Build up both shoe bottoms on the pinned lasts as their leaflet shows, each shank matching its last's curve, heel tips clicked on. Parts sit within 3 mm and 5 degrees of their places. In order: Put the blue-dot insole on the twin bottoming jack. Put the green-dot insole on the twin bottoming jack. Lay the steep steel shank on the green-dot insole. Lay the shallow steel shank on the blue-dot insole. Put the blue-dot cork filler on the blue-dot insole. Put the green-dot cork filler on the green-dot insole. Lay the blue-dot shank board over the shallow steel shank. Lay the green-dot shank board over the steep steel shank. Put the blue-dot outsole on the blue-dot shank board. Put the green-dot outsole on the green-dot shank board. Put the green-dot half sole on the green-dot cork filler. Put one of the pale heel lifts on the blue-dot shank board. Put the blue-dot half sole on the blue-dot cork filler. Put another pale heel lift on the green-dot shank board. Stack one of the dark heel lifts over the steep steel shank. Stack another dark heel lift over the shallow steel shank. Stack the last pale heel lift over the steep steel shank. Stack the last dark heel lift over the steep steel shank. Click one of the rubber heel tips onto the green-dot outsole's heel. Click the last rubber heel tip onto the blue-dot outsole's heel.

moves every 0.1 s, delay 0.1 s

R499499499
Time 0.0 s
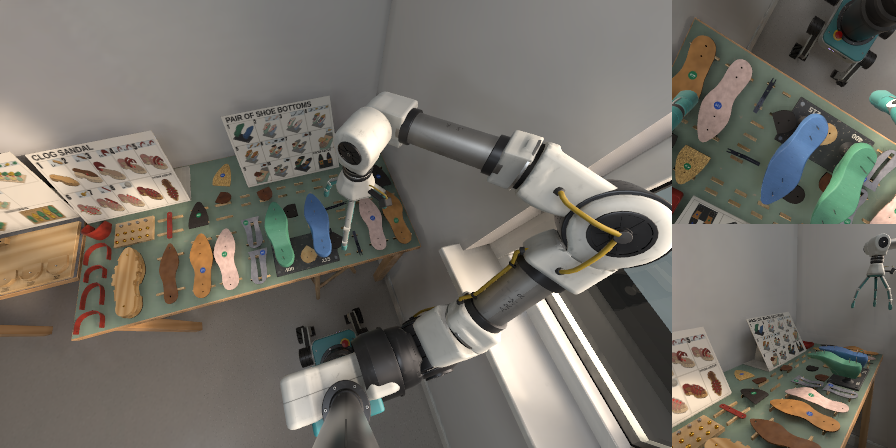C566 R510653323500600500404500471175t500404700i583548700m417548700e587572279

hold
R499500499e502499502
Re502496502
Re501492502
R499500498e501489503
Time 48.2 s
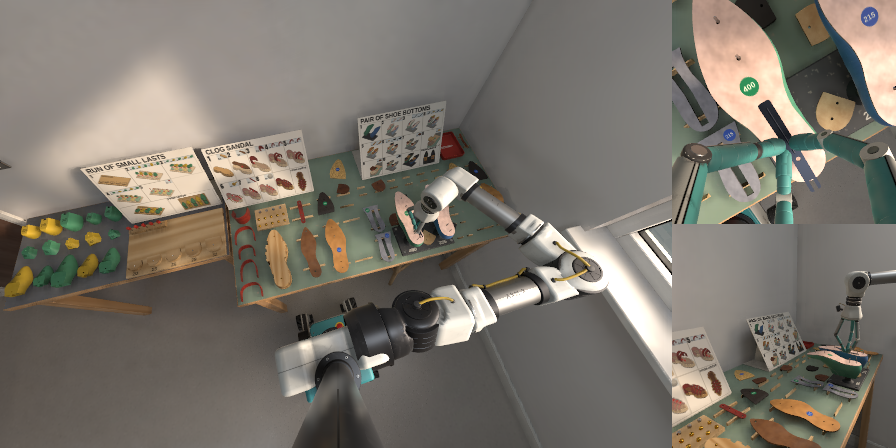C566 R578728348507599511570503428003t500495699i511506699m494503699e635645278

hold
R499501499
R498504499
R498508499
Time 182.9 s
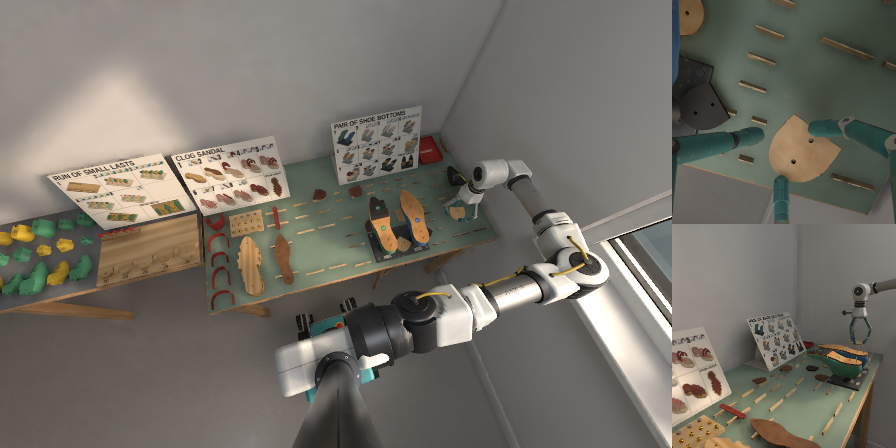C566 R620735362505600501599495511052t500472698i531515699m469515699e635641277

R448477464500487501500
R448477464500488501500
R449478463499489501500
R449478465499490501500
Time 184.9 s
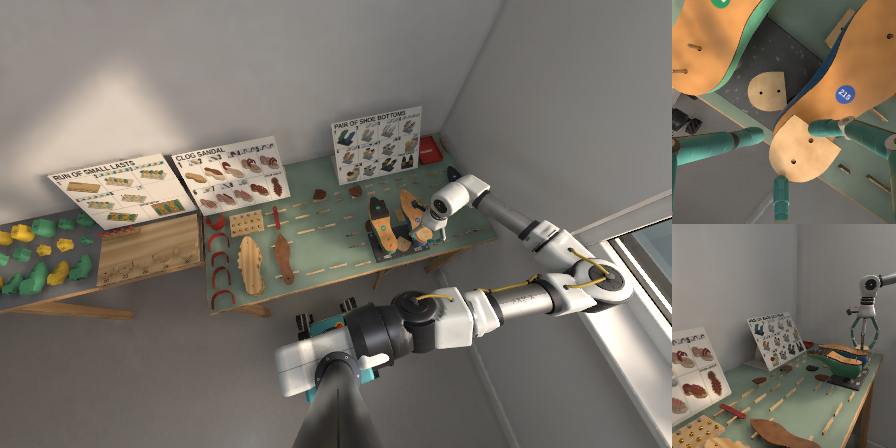C566 R583730338503600501593496536052t500472698i531515699m469515699e636636270

R499499499
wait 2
R501500502498500504500
R502502505497500507500e501503497
R503502505497500507500
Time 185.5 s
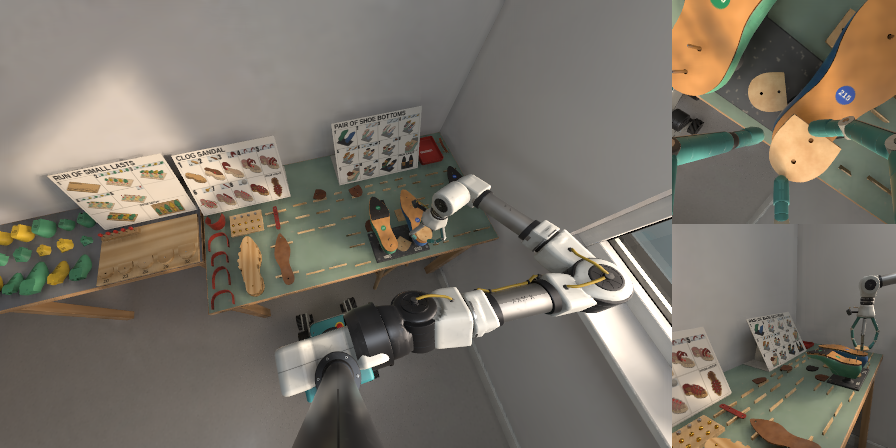C566 R584731339500600499593501536052t500472698i531515699m469515699e636637270

hold
R499503499
R498506498
R499511498
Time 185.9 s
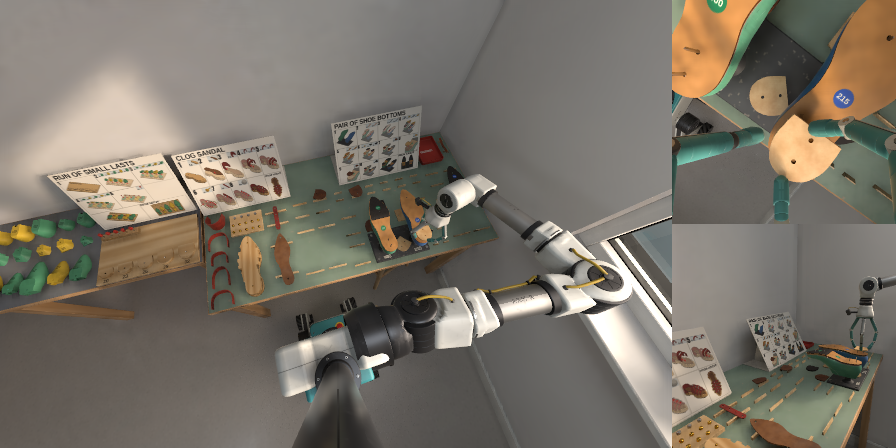C566 R584732339496600498593504536052t500472698i531515699m469515699e636637270

R499512499
R499509499
hold
hold
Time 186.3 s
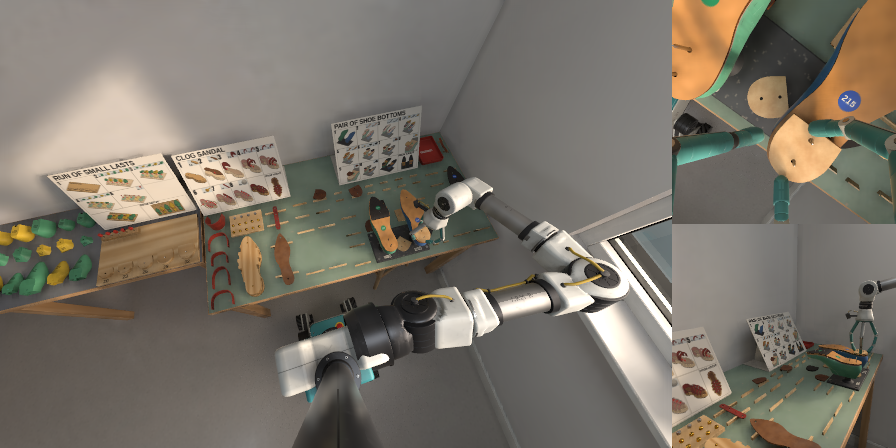C566 R584736339496600498593504536052t500472698i531515699m469515699e636638271

R499499498
hold
hold
Rt500497500i494500499m505500499
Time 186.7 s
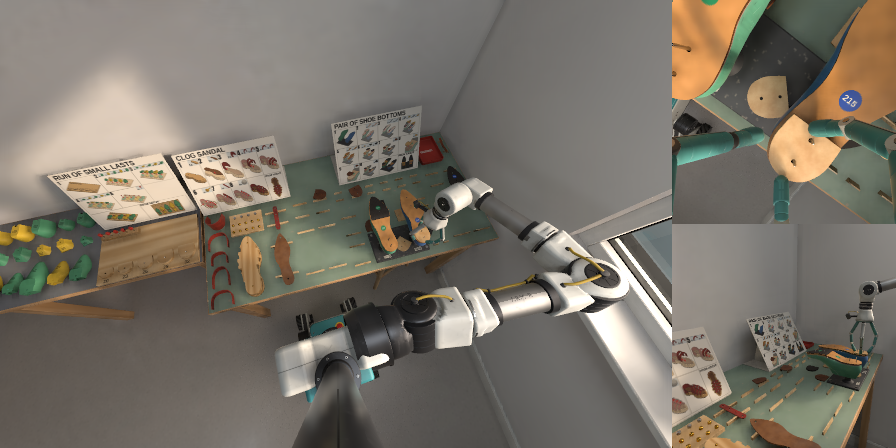C566 R584736339496600498593504536052t500472698i532515699m469515699e636638271

Rt500490501i500504500m499504500
Rt500487501i505506500m495506500
Rt500490501i506506500m494505500
Ri505503500m496503500
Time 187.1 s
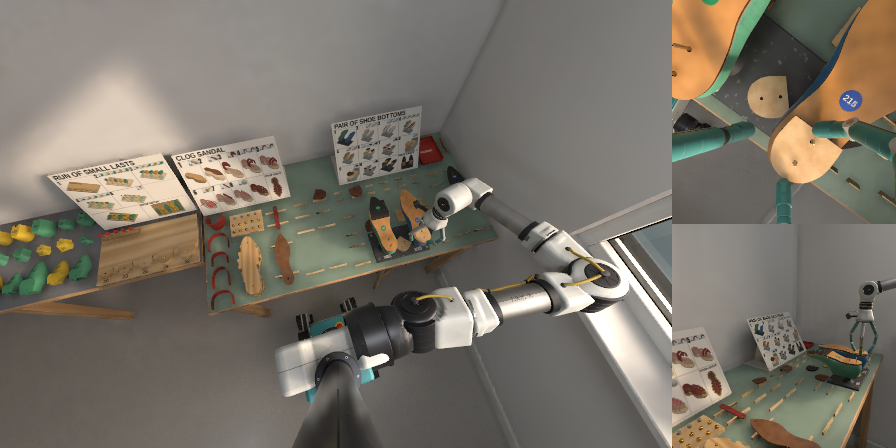C566 R584736339496600498593504536069t500459699i535520699m465520699e636638271

Ri501501500
hold
R499497499
R499486499
R500475500
R504473504
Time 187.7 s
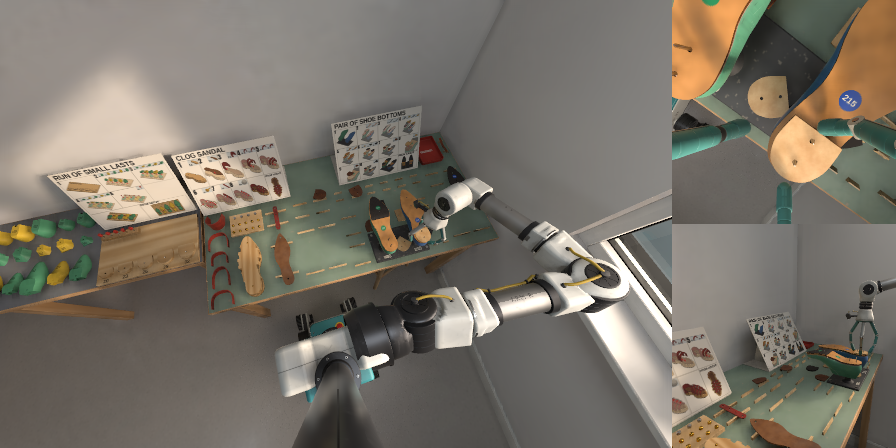C566 R584734339496600498593504536072t500458700i537521699m464521699e636637270

R510479510
R521486523
R531490533
R533493535
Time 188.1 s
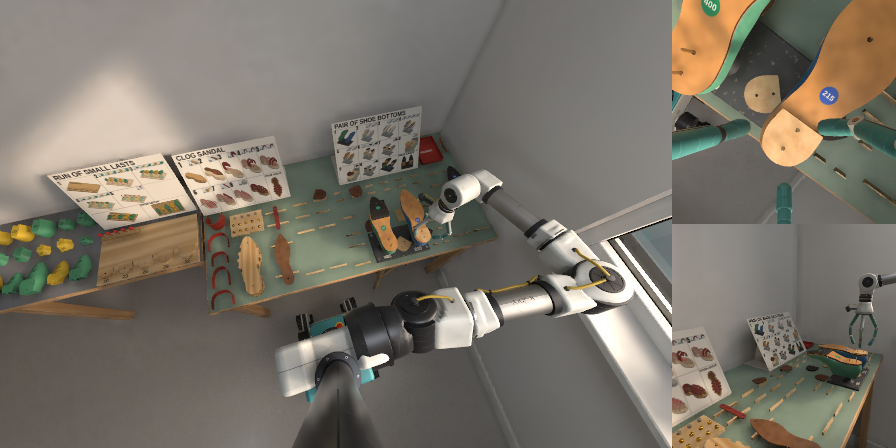C566 R589727345496600498593504536072t500458700i537521699m464521699e636638271

R528495528
R517496517
hold
hold
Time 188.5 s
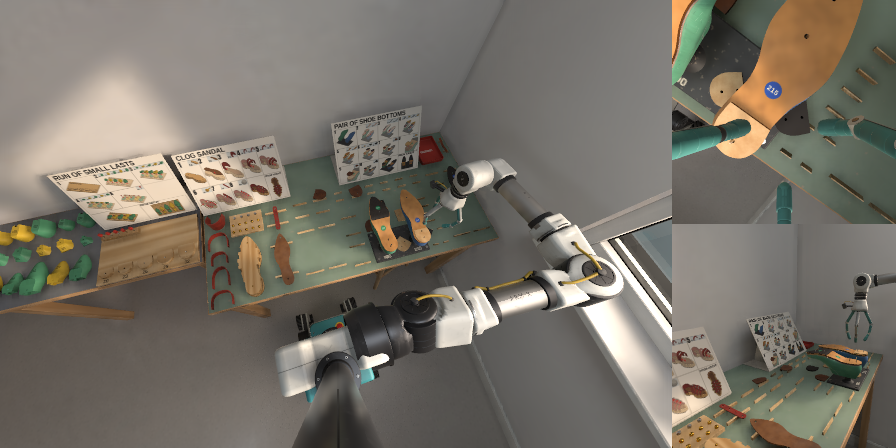C566 R598726354496600498593505536072t500458700i537521699m464521699e635640274

hold
hold
B504497500
B514491500
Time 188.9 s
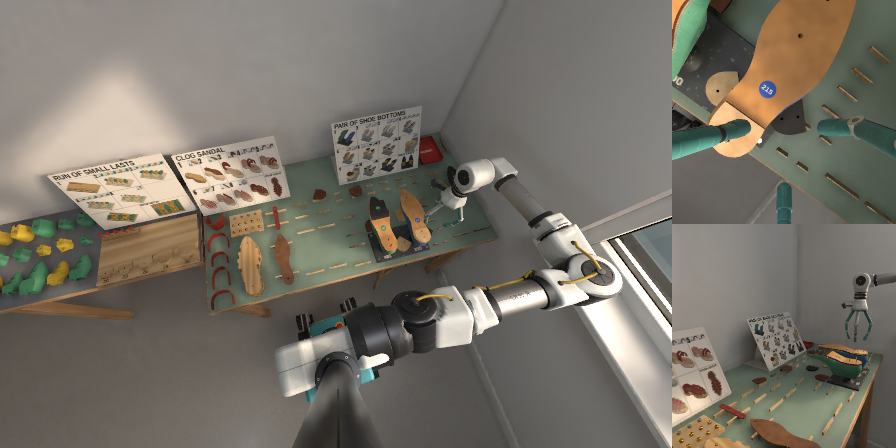C566 R598726354496600498593504536072t500458700i537521699m464521699e635640274

B527483500
B538476500
B544473501
B544473501
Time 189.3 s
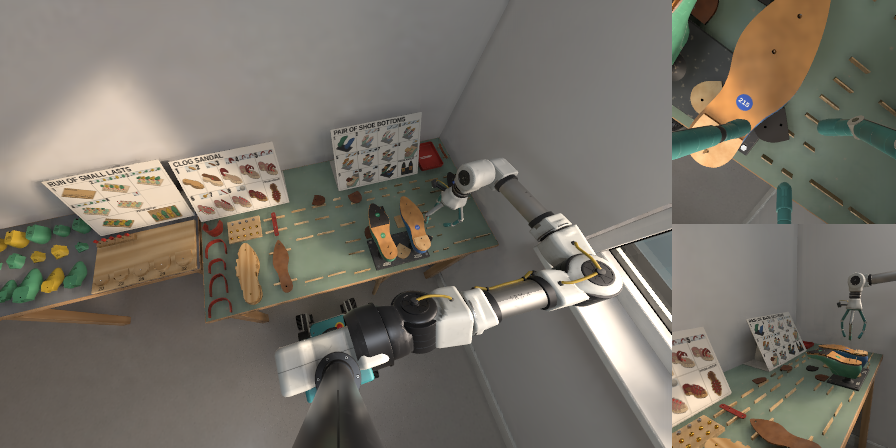C566 R600725355496600498593504536072t500458700i537521699m464521699e639640278

B537478500
B525486500
B511495500
hold
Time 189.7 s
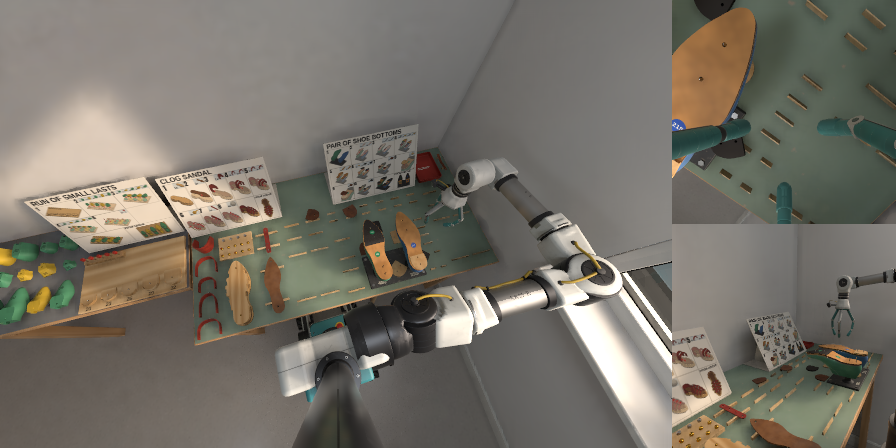C566 R597727353496600498593505536072t500458700i537521699m464521699e633639272

hold
hold
hold
hold
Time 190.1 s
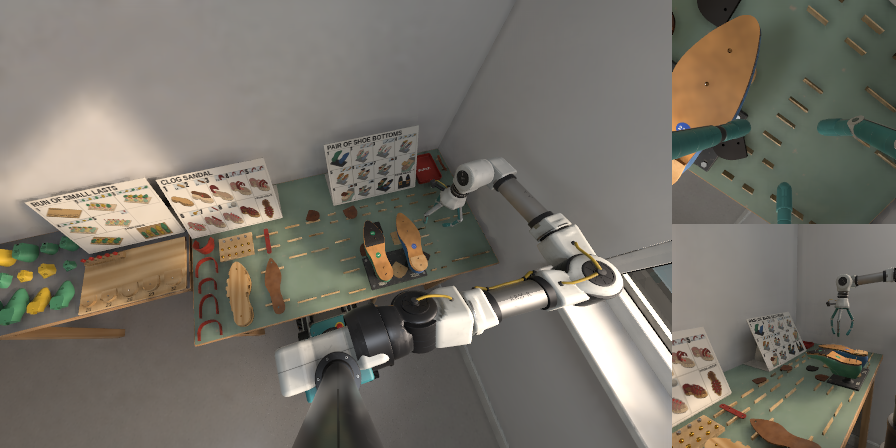C566 R597725354497600498593504536072t500458700i537521699m464521699e636640274

hold
hold
hold
hold
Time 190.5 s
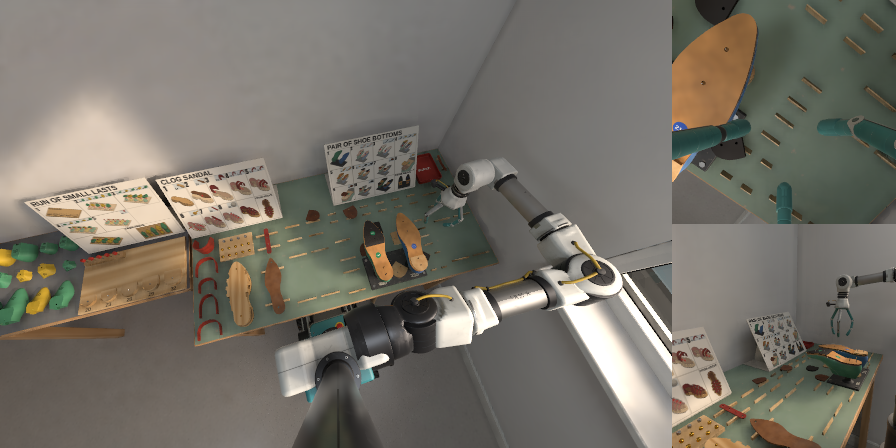C566 R598726354496600498593504536072t500458700i537521699m464521699e635640274

R500498499i501500500m499500500
R502495502t500494500i505503500m494503500
R507493506500501500500t500491500i507504500m492504500
R515499516500505499500m494503500
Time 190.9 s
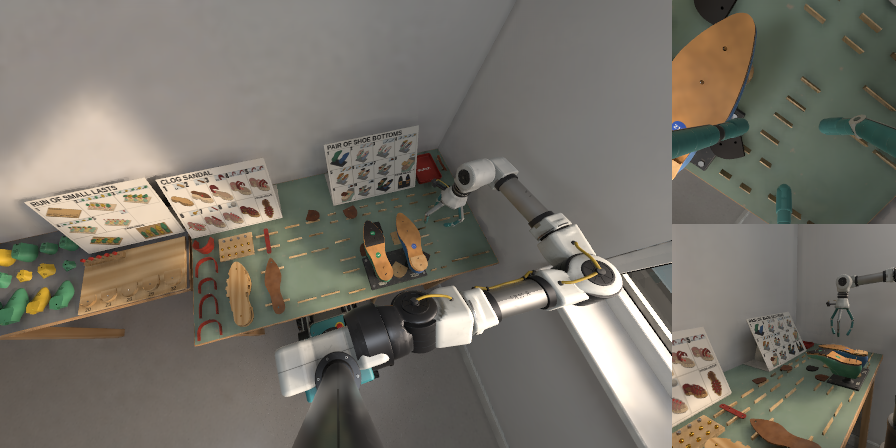C566 R599725355496600498593504536083t500452700i541524699m458524699e635640274

R524509525501509498500
R531518533501514497500
R536522538502517497500
R538523539502519496500
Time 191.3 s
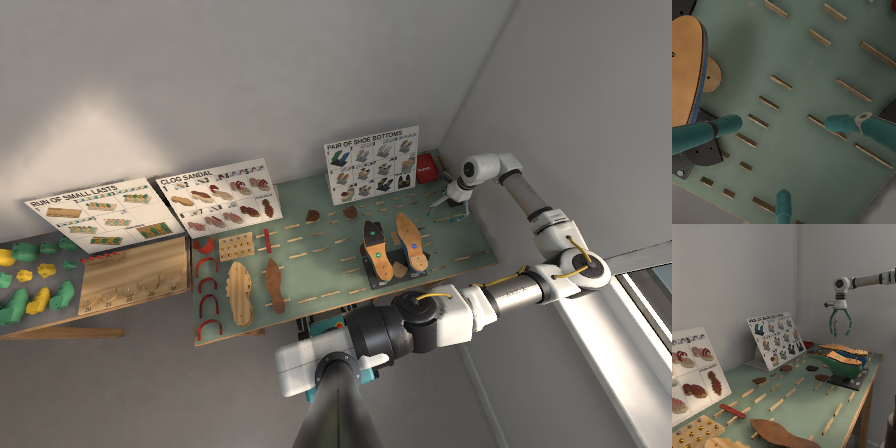C566 R609730366498600499598502522089t500449700i543525699m456525699e634645281

R538524540503520496500
R538524539503521496500
R538524539504521496500
R538523539504521496500
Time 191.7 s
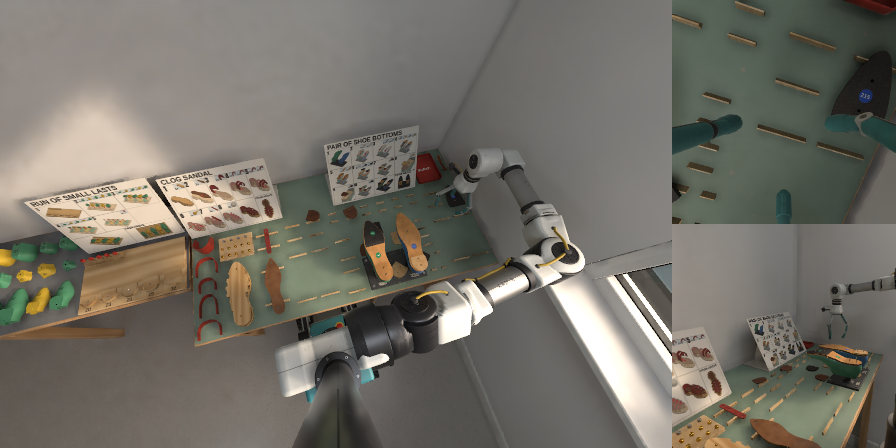C566 R623739380502600501600498497089t500449700i543525699m456525699e631653290

R538523540504520496500
R537522539503517496500
R534522536503515496500
R525521527503510497500
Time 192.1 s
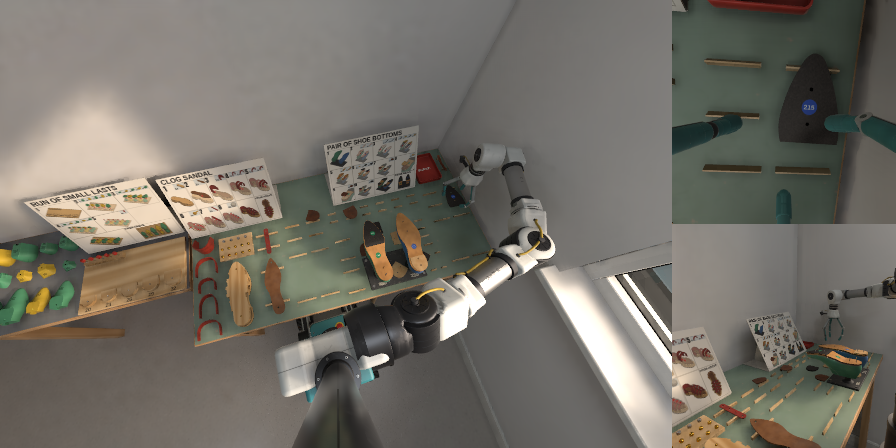C566 R637748394506600503597495475089t500449700i543525699m456525699e623663302

R516519517
R508512507
hold
hold
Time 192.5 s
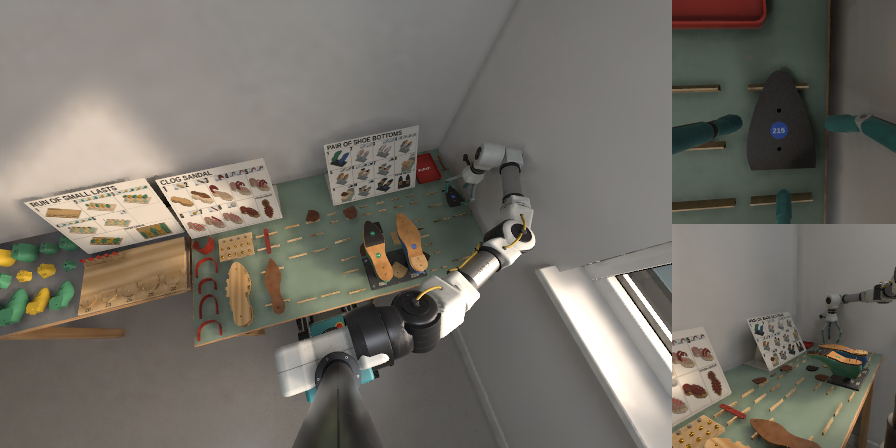C566 R642753398507600504595494470089t500449700i543525699m456525699e620666307

hold
hold
hold
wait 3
R498506496
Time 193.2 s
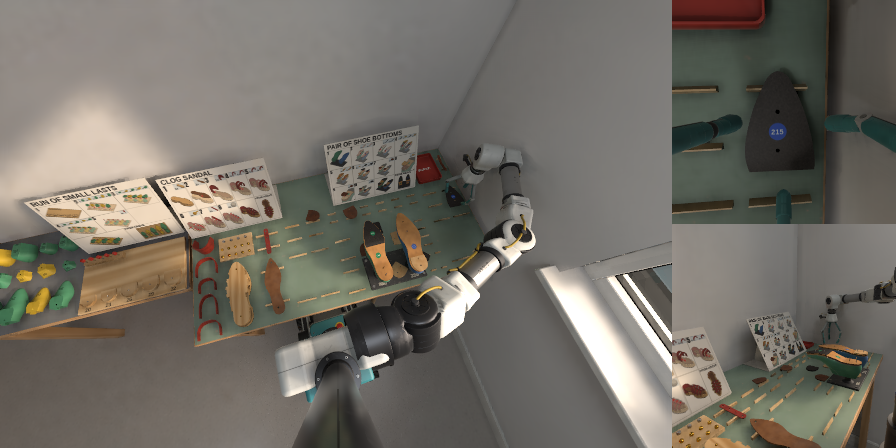C566 R642753399508600505595494471089t500449700i543525699m456525699e620666307

R497514494500499500500
R498519494
R498518495500499501500
R498516497
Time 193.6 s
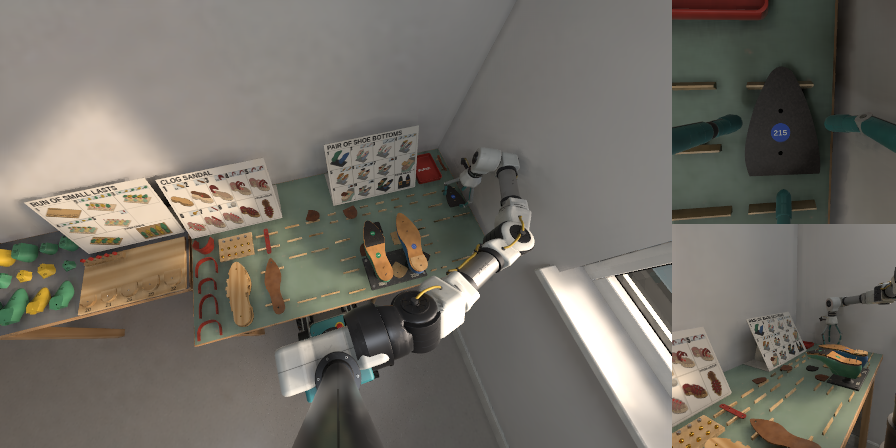C566 R641759397507600505596494472089t500449700i543525699m456525699e620668307

R498514497
R499508498
hold
hold
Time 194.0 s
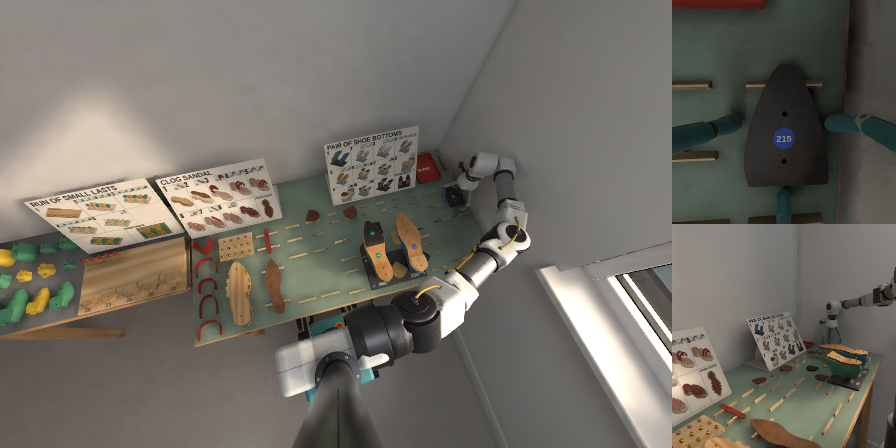C566 R641763397507600505596495472089t500449700i543525699m456525699e619670307

R499498498t500503500i498499500m503499500
Rt500508500i493496500m508496500
Rt500512500i490494500m510494500
Rt500503500i496498500m504498500
Ri497499500m502499500
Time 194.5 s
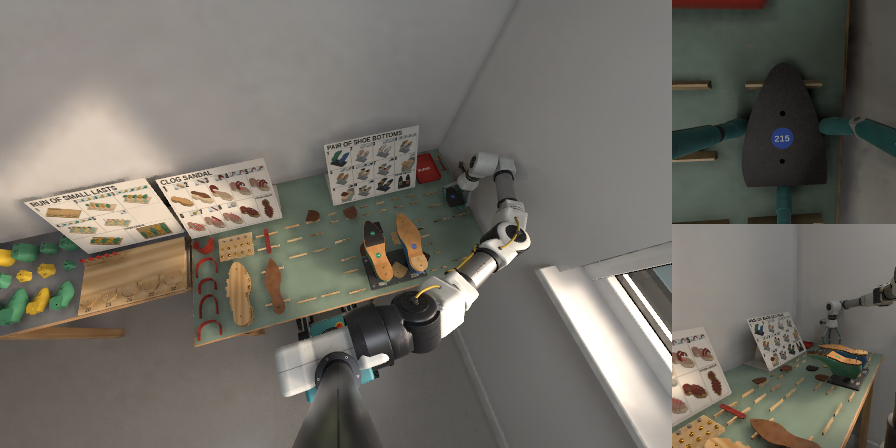C566 R641763397507600505596495472075t500457700i538522699m462522700e619670307

Ri497498500
Rt500501500i498499500
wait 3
R498497498i498499500
R492497496
R485497495
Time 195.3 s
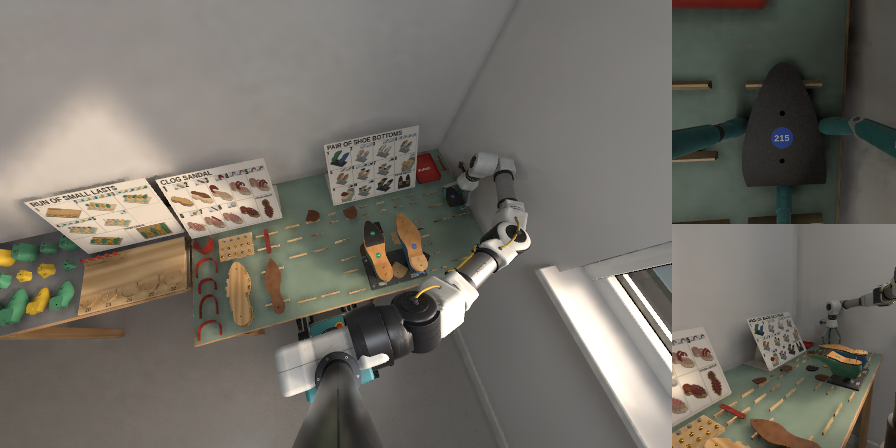C566 R640763397507600505596495472075t500456700i538522700m462522700e619670306

R481498494
R481498494
R486499495
Ri499499500m501500500
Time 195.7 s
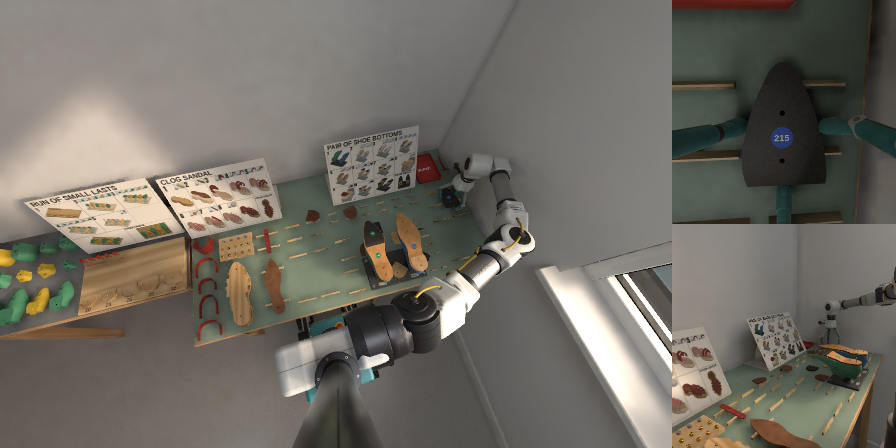C566 R635763395507600505596495472075t500456700i538522700m462522700e621669304

hold
Rt500499500i501500500m499500500
Rt500498500i501501500m499501500
Rt500497500i502502500m498501500
Rt500497500i502502500m497502500
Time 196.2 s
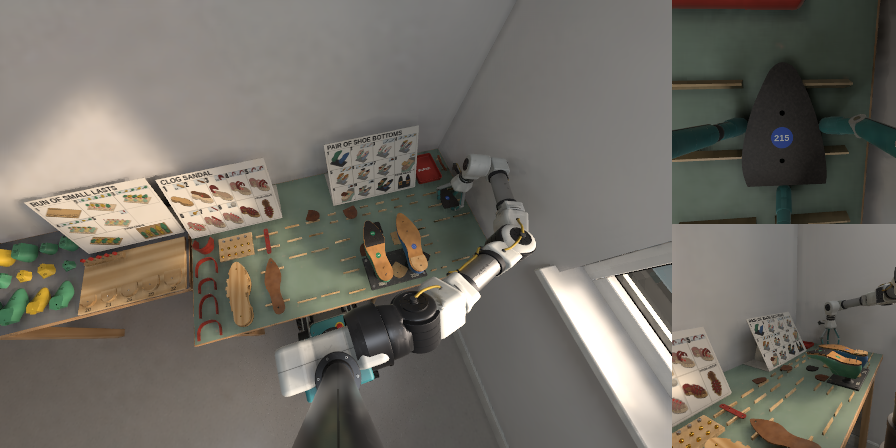C566 R634763395507600505596495472078t500454700i539522700m461522700e621669304

Rt500495500i505503500m495503500
Ri504502500
Rt500498500
hold
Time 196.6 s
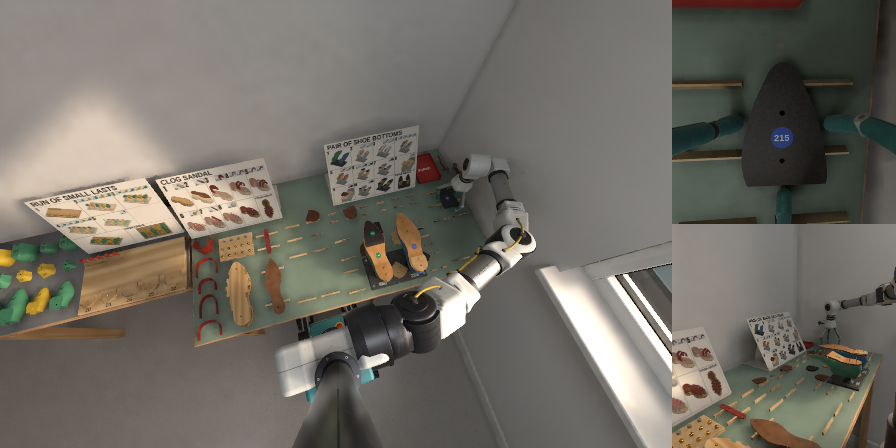C566 R634763395507600505596495472089t500449700i544525700m456525700e621669304

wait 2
R500498499501500505500
R500498499502499509500t500503500i498499500m502499500
R501498498502499508500t500508500i493496500m507496500
Rt500501500i499499500m501499500
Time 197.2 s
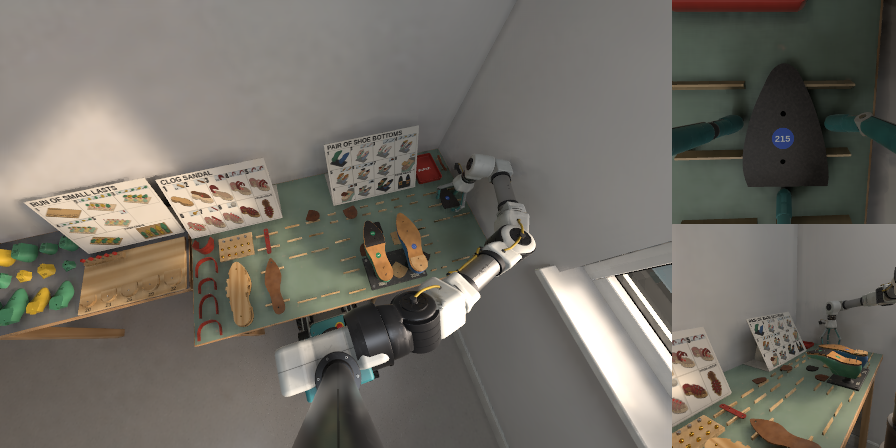C566 R634763396499600506596503472082t500453700i541524700m459524700e621669304

Rt500503500i496498500m504498500
Rt500503500i498499500m502499500
Rt500505500i496498500m504498500
Rt500501500i499500500m501500500
Rt500502499i496498499m504498499
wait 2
R499497499i497498500m503498500
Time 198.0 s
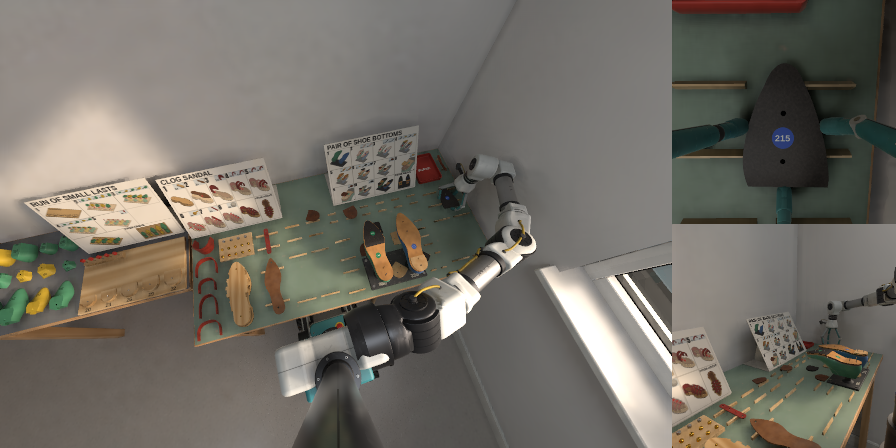C566 R634763395498600506596503473075t500456699i538522699m462522699e622669304

R499496499
R499495499
R499493498
R499486498
R499476498
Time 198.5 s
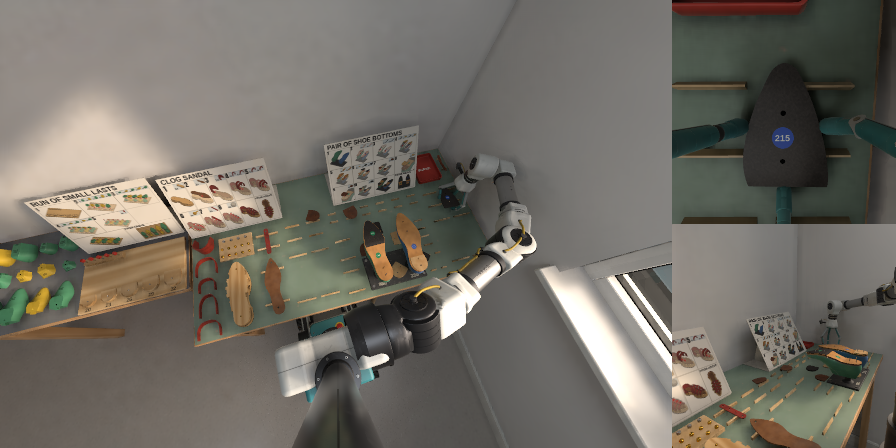C566 R634762395498600506596503473075t500456699i538522699m462522699e622668303

R496464496
R491455493
R478457483
R464465472499500500500
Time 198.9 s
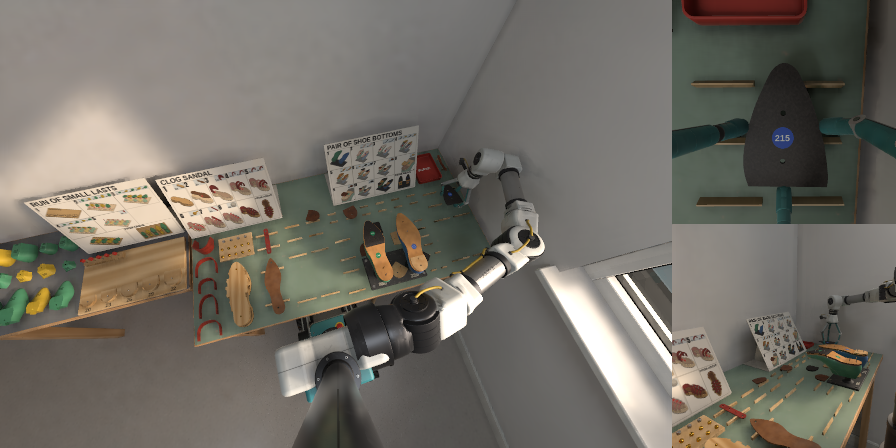C566 R632750394499600507596503473075t500456699i538522699m462522699e625662299

R452473463498500500500
R448477459497500500500
R445479458497499500500
R445480458497499500500
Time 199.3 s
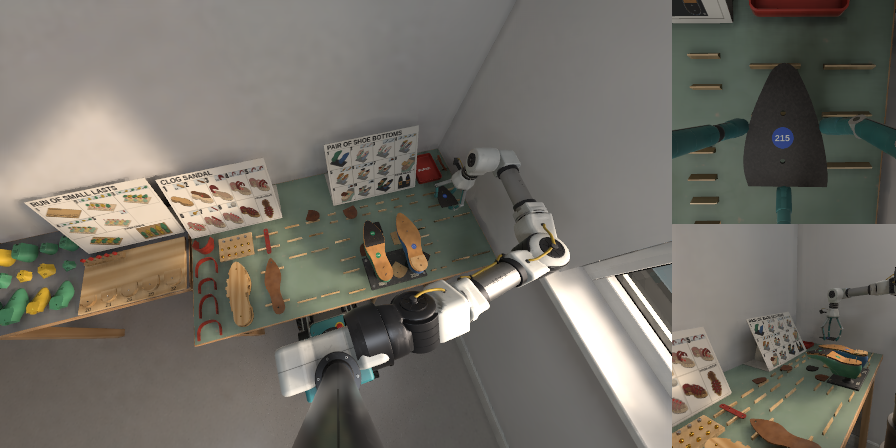C566 R617741382500600505596502473075t500456699i538522699m462522699e631653290

R444480458496499500500
R445479458
R445479458496500500500
R445479458
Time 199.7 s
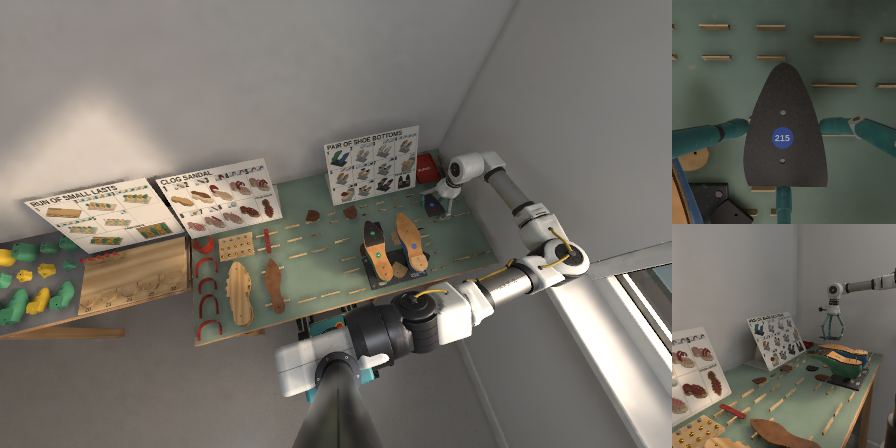C566 R598734368500600502596500474075t500456699i538522699m462522699e633648285

R446480459497499500500
R448482460497499501500
R456488466
R465496473498500501500
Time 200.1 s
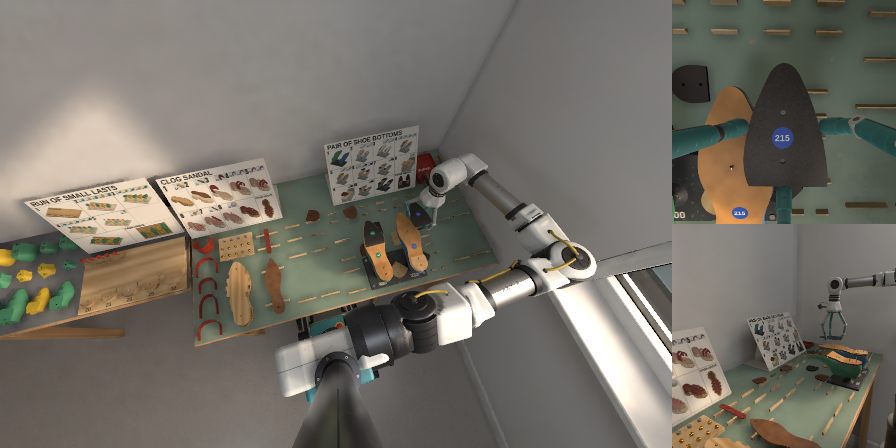C566 R579728354501600499597499474075t500456699i538522699m462522699e633647285

R477508482498500500500
R487517489
R494516495
hold
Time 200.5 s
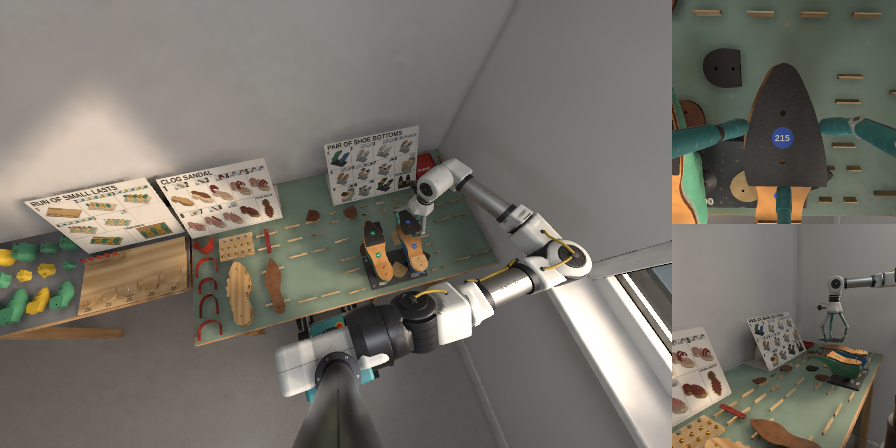C566 R572731348501600497597499474075t500456699i538522699m462522699e633649286

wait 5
R499499499
hold
hold
R498501500498500498500
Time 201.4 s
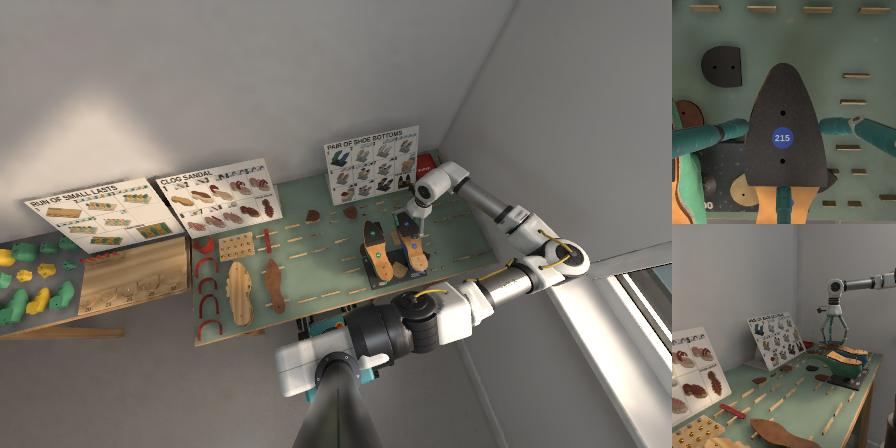C566 R572732348501600497597499474075t500456699i538522699m462522699e632649287

R498504500496500497500
R498507500
R498509499497500499500
R499506498
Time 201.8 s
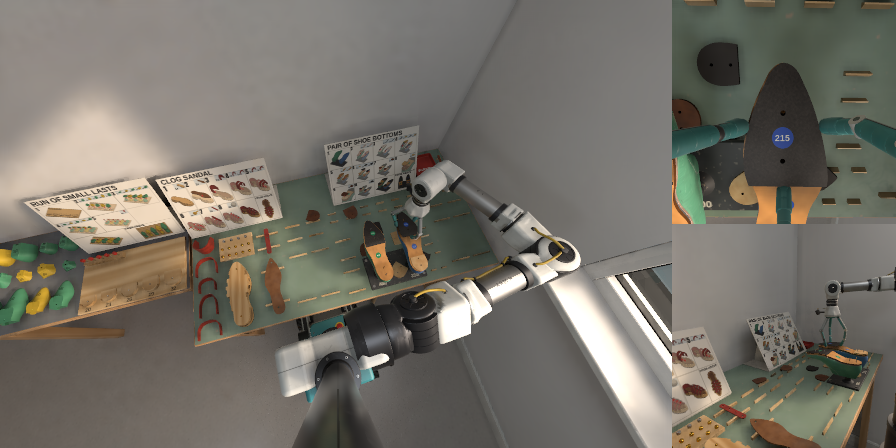C566 R572735348503600493597495474075t500456699i538522699m462522699e631653290

hold
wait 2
Rt500501500i499499500m501499500
Rt500499500i500499500m500500501
Ri501501500m499501500
